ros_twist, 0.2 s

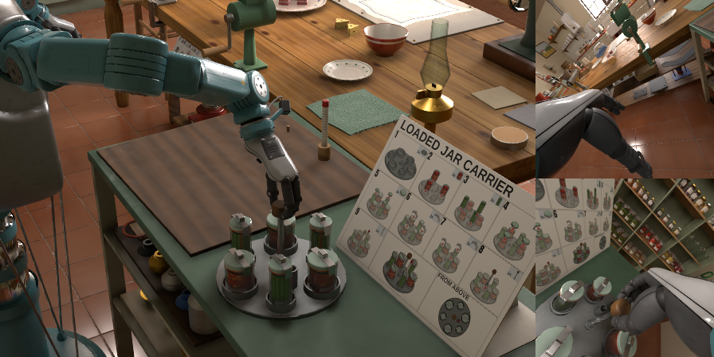R 316 -617 166, 0 0 -100, -24 -97 0, 26, tips 13 26 124, 24 66 126, 6 68 125. L 435 333 137, 0 0 -100, -97 -23 0, 96, tips 15 12 123, 21 -106 124, 4 -106 125. Base. Camera -605 -1577 1036, 58 63 -52, 73 -68 -1

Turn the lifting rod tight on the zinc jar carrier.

right_twist: {linear: {x: 0.002, y: 0.002, z: 0.000}, angular: {x: 0.01, y: -0.01, z: -1.32}}
right_gripper: {position: 0.012}
right_thumb: {thumb_x: -0.009, thumb_y: -0.052, thumb_z: 0.015}
right_index: {index_x: 0.007, index_y: 0.028, index_z: 0.010}
right_middle: {middle_x: 0.000, middle_y: 0.022, middle_z: 0.006}
left_twist: {linear: {x: 0.000, y: 0.000, z: 0.000}, angular: {x: 0.00, y: 0.00, z: 0.00}}
left_gripper: {position: 0.096}
left_thumb: {thumb_x: 0.000, thumb_y: 0.000, thumb_z: 0.000}
left_index: {index_x: 0.000, index_y: 0.000, index_z: 0.000}
left_middle: {middle_x: 0.000, middle_y: 0.000, middle_z: 0.000}
cmd_vel: {linear: {x: 0.000, y: 0.000}, angular: {z: 0.00}}
